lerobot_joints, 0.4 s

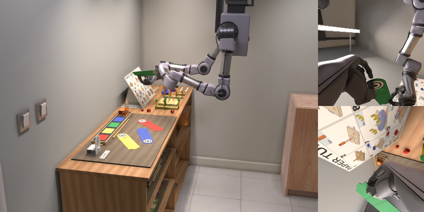R joints 23 2 72 85 -62 105, 643 -60 238, 48 68 56, 18 54 -82, 0, tips 15 43 124, 21 54 125, 5 52 125, -12 42 56, -28 40 51. L joints -4 3 116 97 -52 -99, 489 46 298, 72 -63 -30, 8 50 -86, 0, tips 16 -36 108, 22 -58 109, 5 -43 75, -11 -40 66, -27 -38 60. Torso joints 686. Base. Camera -26 2465 853, 20 -93 -31, -98 -21 0
{"right_j1.pos": 23.2, "right_j2.pos": 1.6, "right_j3.pos": 72.0, "right_j4.pos": 85.4, "right_j5.pos": -61.7, "right_j6.pos": 105.3, "right_grip.pos": 0, "right_thumb_x.pos": 14.9, "right_thumb_y.pos": 42.6, "right_thumb_z.pos": 124.1, "right_index_x.pos": 21.0, "right_index_y.pos": 53.9, "right_index_z.pos": 125.0, "right_middle_x.pos": 5.0, "right_middle_y.pos": 52.3, "right_middle_z.pos": 125.4, "right_ring_x.pos": -11.7, "right_ring_y.pos": 41.9, "right_ring_z.pos": 56.1, "right_little_x.pos": -27.7, "right_little_y.pos": 40.0, "right_little_z.pos": 51.2, "left_j1.pos": -3.8, "left_j2.pos": 2.7, "left_j3.pos": 116.1, "left_j4.pos": 96.8, "left_j5.pos": -52.5, "left_j6.pos": -99.3, "left_grip.pos": 0, "left_thumb_x.pos": 15.6, "left_thumb_y.pos": -35.9, "left_thumb_z.pos": 108.0, "left_index_x.pos": 21.9, "left_index_y.pos": -58.5, "left_index_z.pos": 109.5, "left_middle_x.pos": 5.0, "left_middle_y.pos": -43.5, "left_middle_z.pos": 74.6, "left_ring_x.pos": -11.3, "left_ring_y.pos": -39.9, "left_ring_z.pos": 66.3, "left_little_x.pos": -27.1, "left_little_y.pos": -37.7, "left_little_z.pos": 59.6, "t1.pos": 686.0, "forward.pos": 0.0, "left.pos": 0.0, "turn_left.pos": 0.0}

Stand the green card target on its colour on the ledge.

{"right_j1.pos": 23.2, "right_j2.pos": 1.6, "right_j3.pos": 72.0, "right_j4.pos": 85.3, "right_j5.pos": -61.8, "right_j6.pos": 105.3, "right_grip.pos": 0, "right_thumb_x.pos": 20.0, "right_thumb_y.pos": 74.8, "right_thumb_z.pos": 106.8, "right_index_x.pos": 20.0, "right_index_y.pos": 36.8, "right_index_z.pos": 117.1, "right_middle_x.pos": 5.0, "right_middle_y.pos": 35.9, "right_middle_z.pos": 115.7, "right_ring_x.pos": -11.6, "right_ring_y.pos": 42.0, "right_ring_z.pos": 56.0, "right_little_x.pos": -27.5, "right_little_y.pos": 40.1, "right_little_z.pos": 51.1, "left_j1.pos": -2.8, "left_j2.pos": 1.4, "left_j3.pos": 114.7, "left_j4.pos": 95.8, "left_j5.pos": -53.1, "left_j6.pos": -99.6, "left_grip.pos": 0, "left_thumb_x.pos": 15.7, "left_thumb_y.pos": -39.2, "left_thumb_z.pos": 108.1, "left_index_x.pos": 21.6, "left_index_y.pos": -50.7, "left_index_z.pos": 109.6, "left_middle_x.pos": 5.0, "left_middle_y.pos": -44.4, "left_middle_z.pos": 74.2, "left_ring_x.pos": -11.3, "left_ring_y.pos": -40.2, "left_ring_z.pos": 66.5, "left_little_x.pos": -27.1, "left_little_y.pos": -37.8, "left_little_z.pos": 59.7, "t1.pos": 686.0, "forward.pos": 0.0, "left.pos": 0.0, "turn_left.pos": 0.0}
